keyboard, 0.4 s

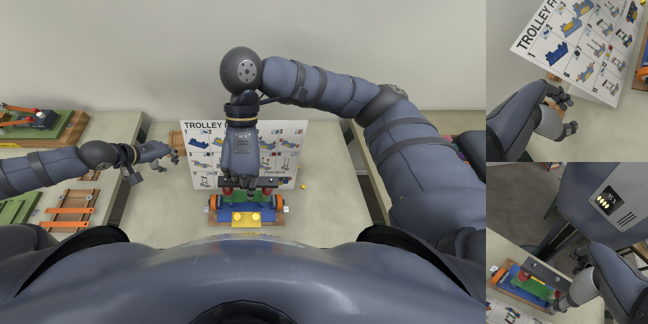R 13 376 155, 1 100 -1, -1 -1 -100, 65, tips 15 -8 124, 17 101 126, 5 44 82, -10 40 66, -22 39 60. L -270 548 266, 0 100 -1, -64 0 -76, 28, tips 15 -26 124, 24 -69 126, 7 -68 125, -10 -40 66, -21 -39 60. Base. Head 0 63. Camera 691, 0 89 45, 100 0 0

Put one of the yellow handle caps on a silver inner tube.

R> d2 r1 thumb 1 3 1 index 0 -7 2 middle 0 0 -1
